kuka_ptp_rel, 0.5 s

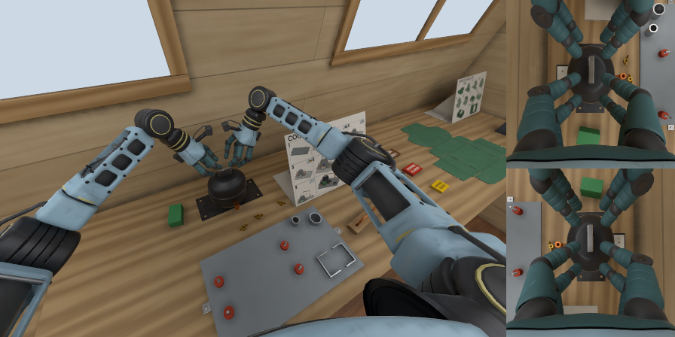R joints 76 26 -64 64 97 -89 26, 571 -80 213, -9 49 -87, 98 17 -1, 25, tips 19 -21 131, 19 21 131, -19 21 131, -19 -21 131. L joints 69 19 -58 78 79 -82 60, 559 -8 214, 8 -49 -87, -98 -18 1, 27, tips 19 21 131, 19 -21 131, -19 -21 131, -19 21 131. Torso joints 768. Base. Camera 133 -23 619, 67 -20 -72, -28 -96 0

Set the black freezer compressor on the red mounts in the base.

R: PTP_REL {A1 -2.92, A2 0.30, A3 -0.49, A4 0.39, A5 -1.21, A6 2.42, A7 -1.29}
R: GRIP(25.5)
L: PTP_REL {A1 -2.75, A2 -0.04, A3 -1.01, A4 -0.34, A5 -1.58, A6 2.64, A7 -1.18}
L: GRIP(26.5)
